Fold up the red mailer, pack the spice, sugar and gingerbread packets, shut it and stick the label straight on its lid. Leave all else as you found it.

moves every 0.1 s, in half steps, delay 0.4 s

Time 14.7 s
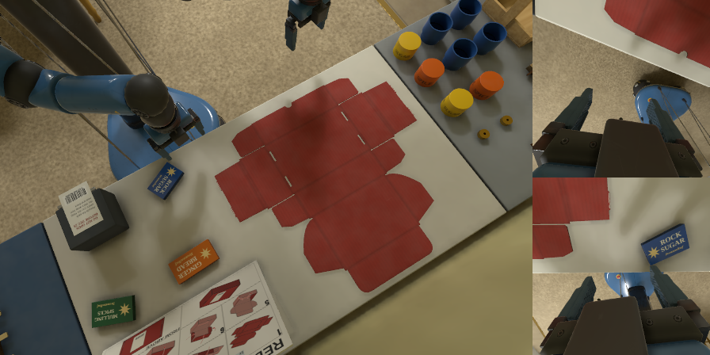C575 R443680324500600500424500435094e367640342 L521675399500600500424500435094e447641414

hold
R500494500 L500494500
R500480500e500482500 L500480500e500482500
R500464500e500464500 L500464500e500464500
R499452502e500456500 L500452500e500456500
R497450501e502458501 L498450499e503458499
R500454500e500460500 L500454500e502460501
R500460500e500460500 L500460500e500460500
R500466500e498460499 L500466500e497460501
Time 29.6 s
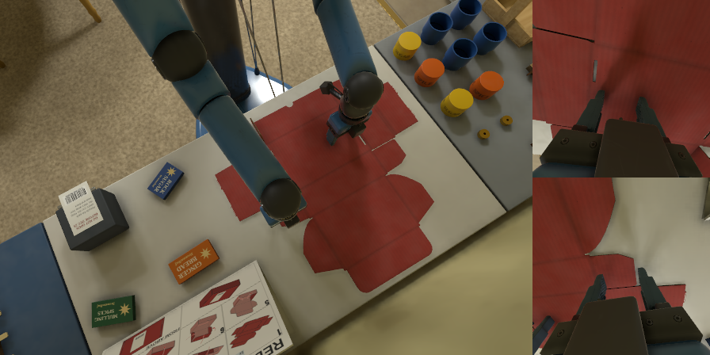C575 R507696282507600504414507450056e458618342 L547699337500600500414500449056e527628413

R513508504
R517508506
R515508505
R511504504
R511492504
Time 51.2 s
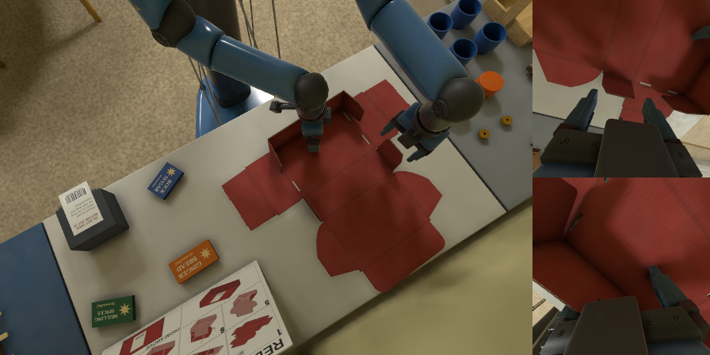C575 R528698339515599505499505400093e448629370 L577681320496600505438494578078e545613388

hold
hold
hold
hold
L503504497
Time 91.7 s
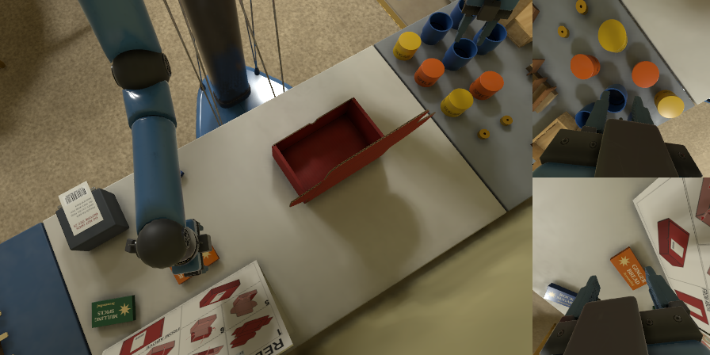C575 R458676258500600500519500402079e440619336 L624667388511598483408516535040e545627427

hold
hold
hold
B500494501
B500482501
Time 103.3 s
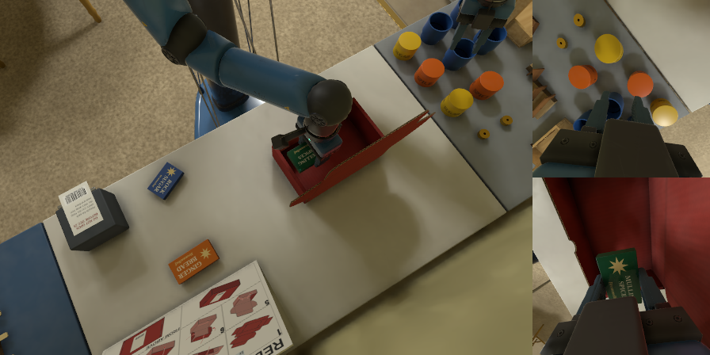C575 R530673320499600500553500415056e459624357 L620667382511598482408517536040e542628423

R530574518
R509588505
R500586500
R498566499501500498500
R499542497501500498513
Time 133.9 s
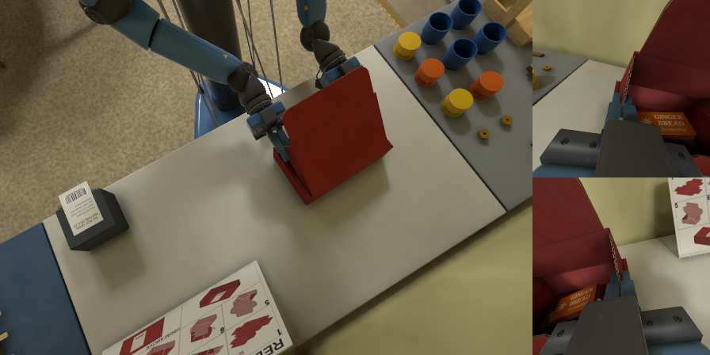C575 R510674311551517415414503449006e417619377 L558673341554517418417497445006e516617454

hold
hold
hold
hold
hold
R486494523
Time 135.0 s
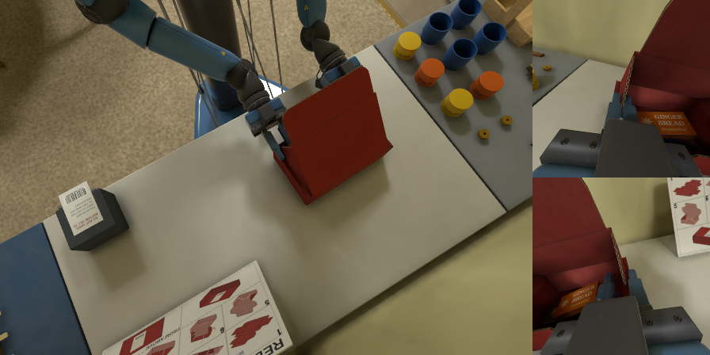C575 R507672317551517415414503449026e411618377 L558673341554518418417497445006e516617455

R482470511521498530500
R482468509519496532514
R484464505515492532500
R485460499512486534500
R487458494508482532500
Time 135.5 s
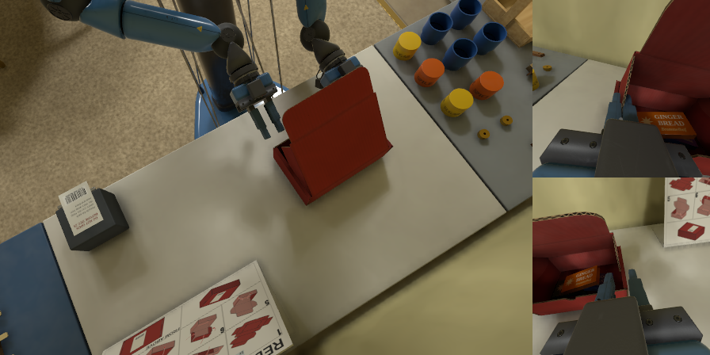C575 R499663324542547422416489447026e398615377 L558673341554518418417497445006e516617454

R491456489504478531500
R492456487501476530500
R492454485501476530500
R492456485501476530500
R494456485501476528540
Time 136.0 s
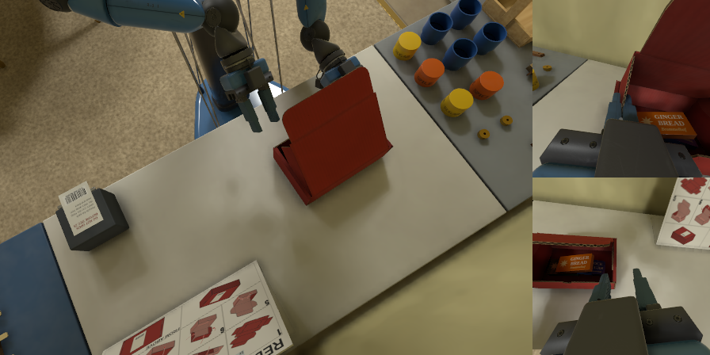C575 R496652323537565433432470433040e397614382 L558673341554518418417497445006e516617454

R501460485501474528500
R507464485501472528500
R513468485502472526500
R520470485500472525500
R526474485501472523500
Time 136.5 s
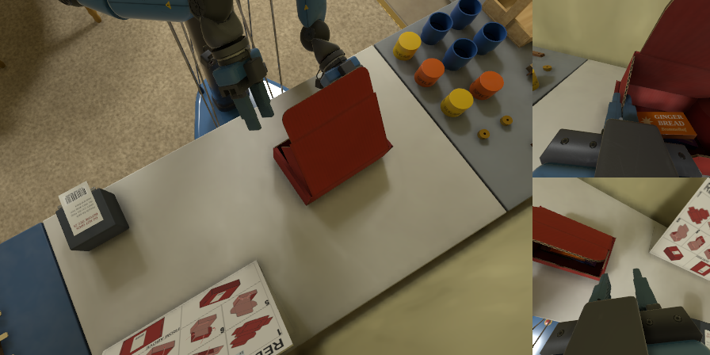C575 R494641320533574442457457421044e404616385 L558673341554518418417497445006e516617454

R532476485502470524500
R534480486503470522500
R534480488501470522500
R539482492501470522500
R546486496503470522500
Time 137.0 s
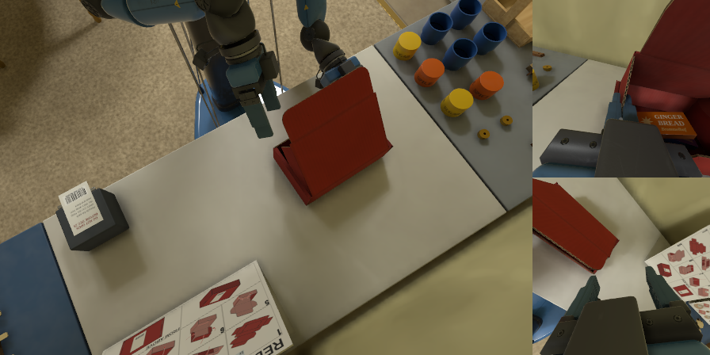C575 R502632315529583453495452412080e420619379 L558673341554518418417497445006e516617455

R562496510502470520500
R578508526503470518500
R588518538504472518500
R592522541503474518500
R566530537503480511500
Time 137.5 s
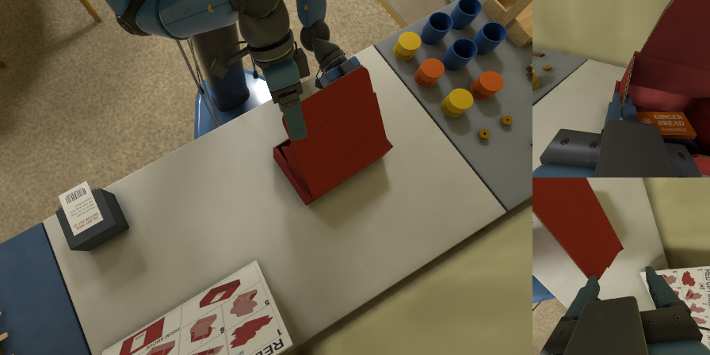C575 R513629315525589461527455415080e438619369 L558673341554518418417497445006e516617455

R527542528503490505500
R499546523507496504500
R487544519515500507500
R489544515520500511500
R492548510519500513500
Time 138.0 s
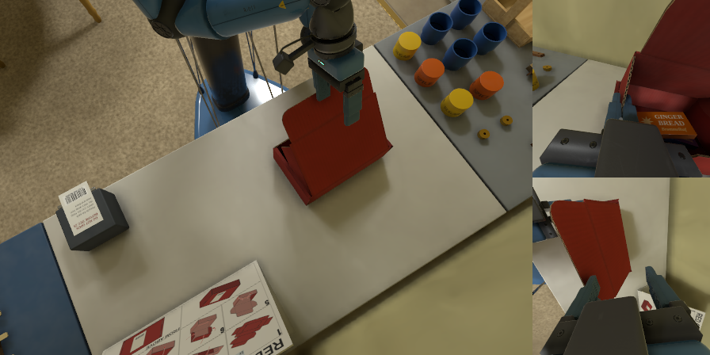C575 R532637325519593468549462422080e451617367 L558673342554518418417497445006e516617455

R496548505520500511500
R499548502518500510500 L503498499500500500500
R501546496516500510500
R503546491516500510500
R506542487516502510500
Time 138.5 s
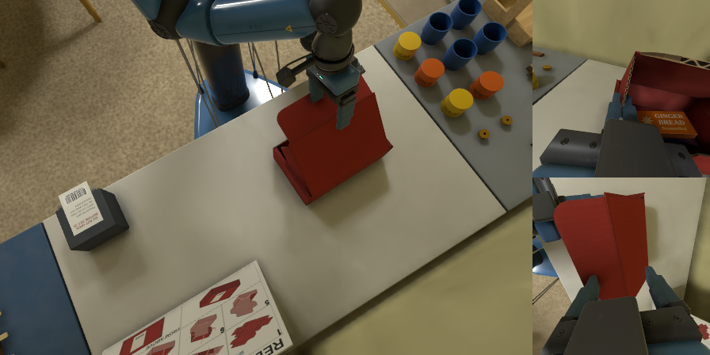C575 R530650328509599486553483417080e453616365 L558674341554518418416497445006e516617454

R508540484514502509500
R507528485509500505500
L499498502
hold
R499502497498500499500
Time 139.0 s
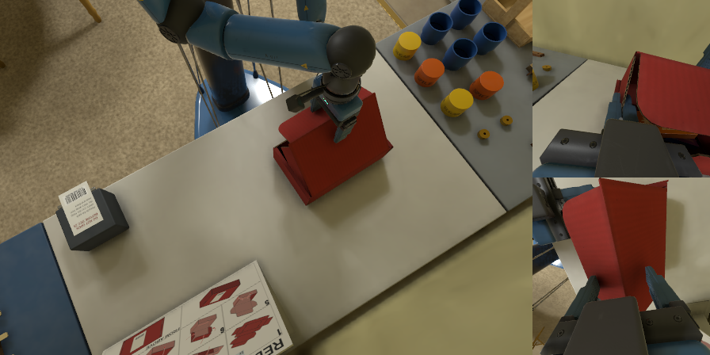C575 R531660326500600500553500415080e460613360 L558674341554518418417497445006e516617454

hold
L500498500500500500520
hold
hold
hold
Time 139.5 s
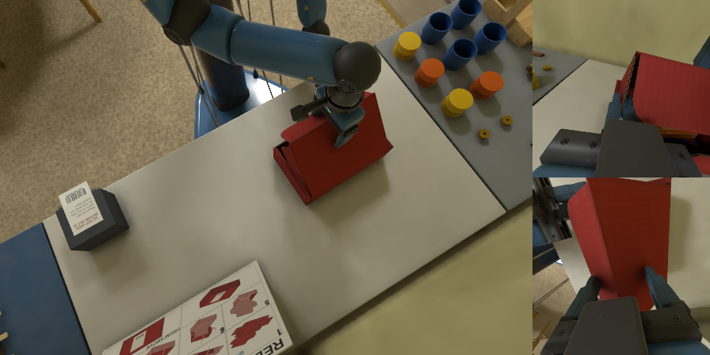C575 R532662326499600502554503416080e461612359 L558673341554518418417498445006e516617454

hold
hold
hold
L484496522
L466488552500498500500
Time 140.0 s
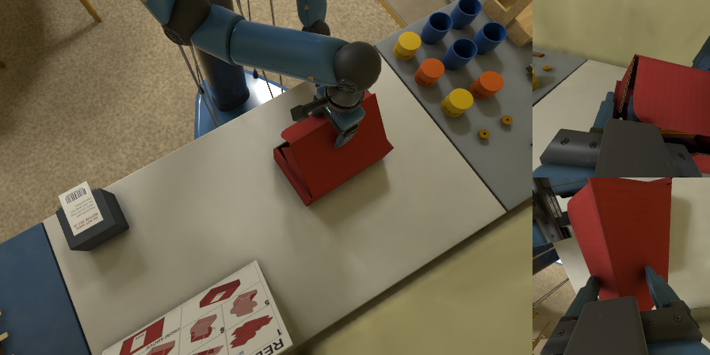C575 R532662326499600502554502416080e461612359 L558673341554518418417498445026e515617454

L472488558510494501500
L496492543523490506500
L511496529533488509500
L516498520535490510500
L520500517535490508500
L520500517537490508474
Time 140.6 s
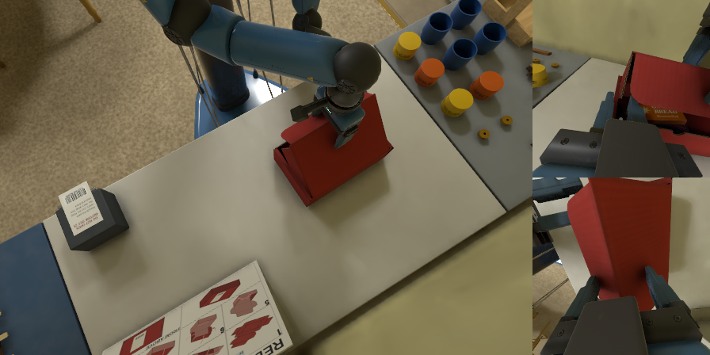C575 R531662326499600502554502416080e461612359 L553671352557526422419501441026e518614466

L519500513537496508500
L518500508536504506500
L519500500535514503500
L520500492531520502500
L519502487530524499500
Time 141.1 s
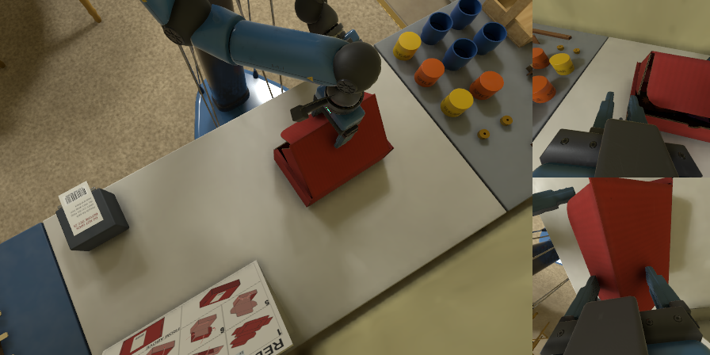C575 R532662326499600502554503416080e461612359 L558671357560552439424514437026e515613467

L517504487528526499500
L520502485527528501500
L519502487527528501500
L519502487528526499500
L518502485528526499500
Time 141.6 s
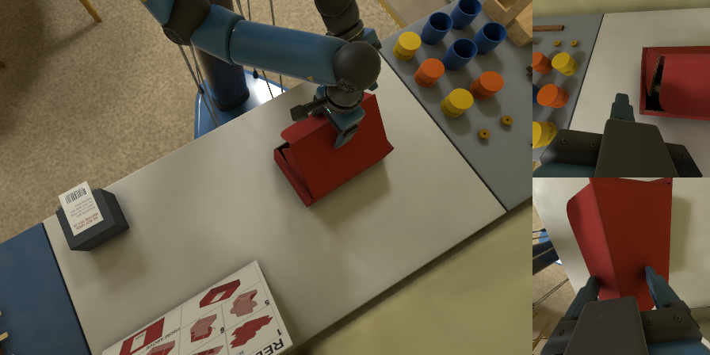C575 R532662326499600502554502416081e461613359 L563671356550570449415529457000e510615460

L518500483525528500500
L518500483523530499500
L517500480521532501500
L516500478521532501500
L515500475519532500500
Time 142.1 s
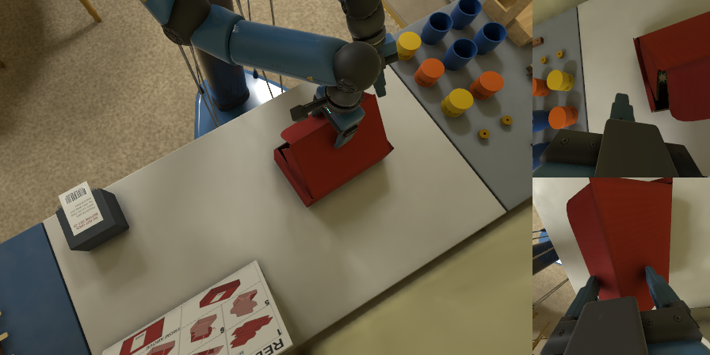C575 R532662326499600502554502416080e461613359 L568671352537583457407536488000e512618447

L513500473515534501500
L511498472512536502500
L510498470512536502500
L512498470512536502500
L512498470511536504500
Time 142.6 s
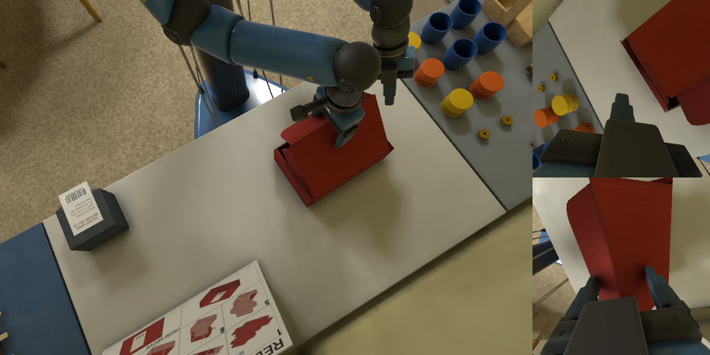C575 R532662326499600502554502416081e461613359 L573672346525590464409534524000e518620434

L510498470509536503500
L509500467509536503500
L508500465508536503500
L506500464507536504500
L501502460504536506500
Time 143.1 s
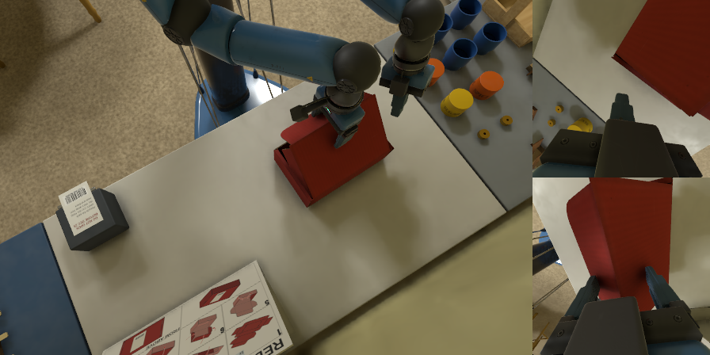C575 R532662326499600502554502416081e461613359 L576671338510594468423528558000e526619422

L497504453502536507500
L487508445499534510500
L479510436493532515500
L473512430488530517500
L469514428485530518500
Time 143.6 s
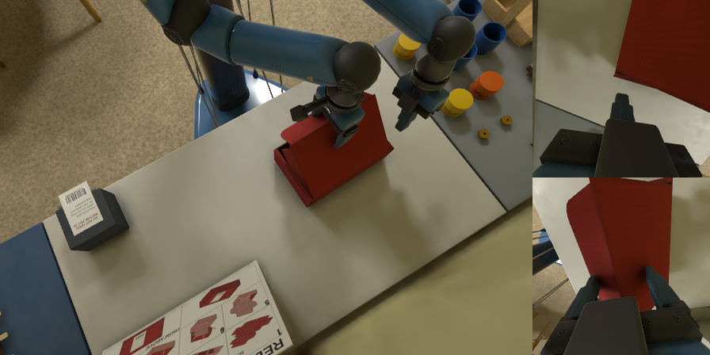C575 R532662326499600502554502416080e461613359 L577672326494596474450520584000e536615408

L460518432486526516500
L450524435489518513500
L444532447493510508500
L440536459
L458526475
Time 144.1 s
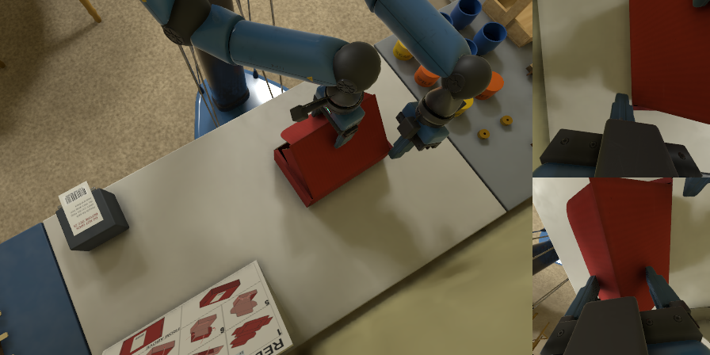C575 R532662325499600502554502416081e461613359 L571675309473591470471523593000e544606392

L484510492
L497502501
hold
L500500500
hold
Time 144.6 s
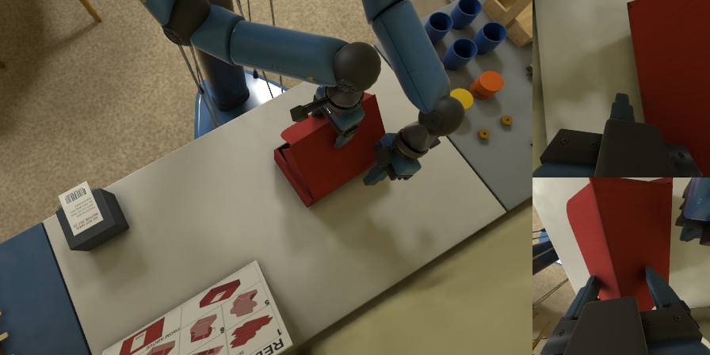C575 R532662325499600502554502416080e461613359 L557683298467589468476525594000e544602383

L499502502
L495504509
R501504498498502499500 L491508514
R505512491495500496500 L488508517
R507522485491500495500 L490506516
R507526485489500494500 L495504509
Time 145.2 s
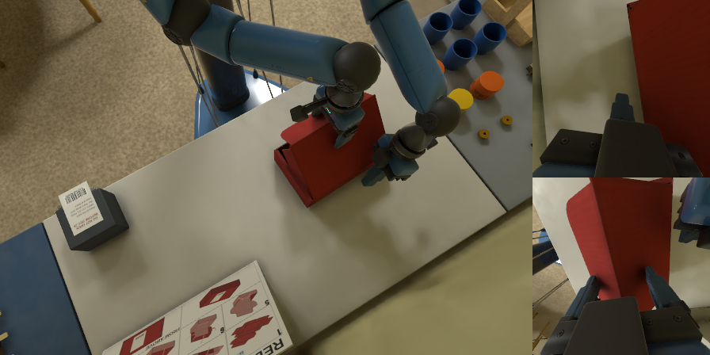C575 R531662325499600502554502416080e461613359 L557683299467589468476525594000e543603385

R507524485489500494500 L497504503
R506524487491500495500
R505526491491500495500
R502528494491500495500
R500530500493500496500
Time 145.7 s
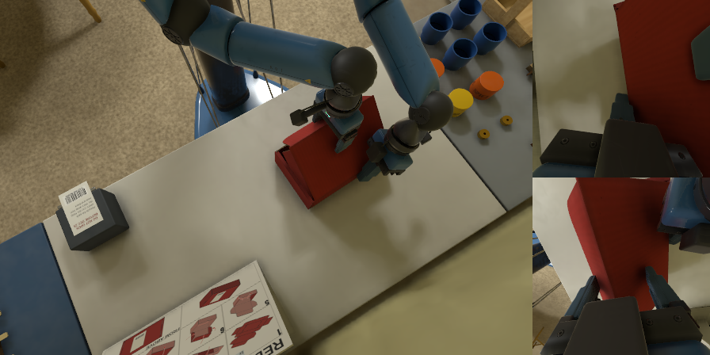C575 R533667322503600495554495416081e460613359 L555684302467589467476526594000e541605388

R496530505495500496500
R492528512498500499514
R487526519505500504500
R487524521512500508500
R489526515518500510500
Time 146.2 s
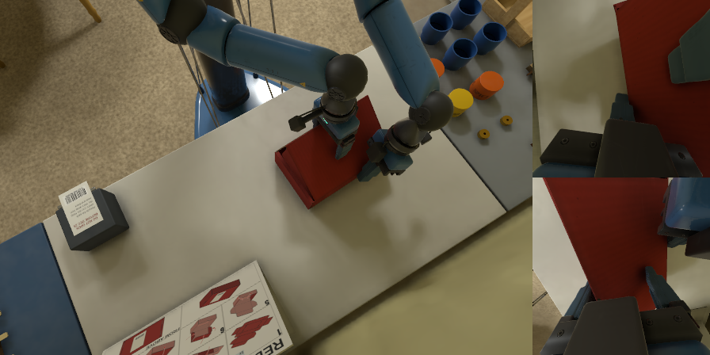C575 R534673322506599490553488416081e457614361 L555684302467589467476526594000e541605388

R496526507516500510500
R497524503511500506500
R497520501
R499510502503500503500
hold
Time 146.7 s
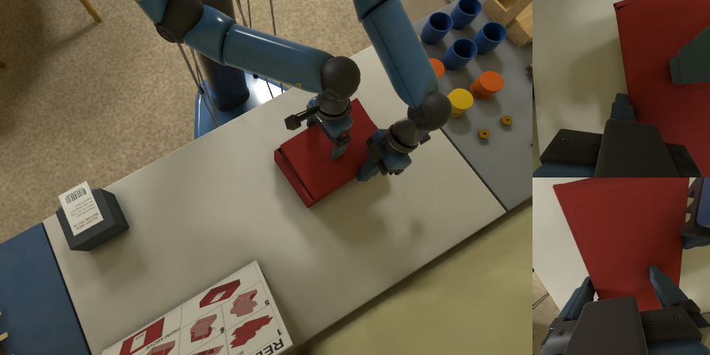C575 R531679325502600496554496416094e458614361 L555685302467589468476525594000e541605388

hold
R496480501500500500500 L513476492
R492454499498498499460 L527452488500496500530
R484442497488498492460 L532448498500484500500
R470446496475498485460 L527456515499474502500
